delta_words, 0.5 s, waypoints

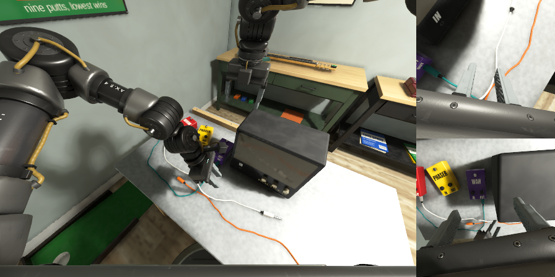R 113 252 416, -1 100 0, 90 1 -43, 90. L 30 455 234, 49 87 -11, -22 0 -98, 32. Base. Camera 549, 0 72 69, 100 0 0

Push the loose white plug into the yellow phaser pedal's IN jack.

R left 3 tipright 1 L left 2 tipaway 0 B448503427
